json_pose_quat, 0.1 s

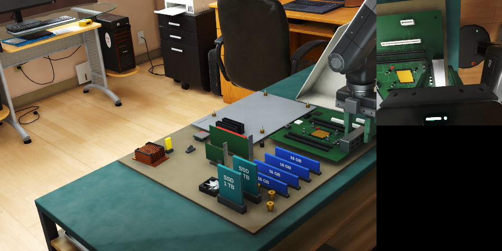R 355 -101 48, 0 0 -100, -100 1 0, 44. Base. Camera -230 970 670, 69 -58 -43, -68 -73 -10
{"arm": {"position": [0.355, -0.101, 0.048], "rotation": [0.001, -0.704, 0.710, 0.000], "gripper": 0.044}, "base": [0.000, 0.000, 0.000]}

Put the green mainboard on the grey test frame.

{"arm": {"position": [0.355, -0.100, 0.049], "gripper": 0.006}}
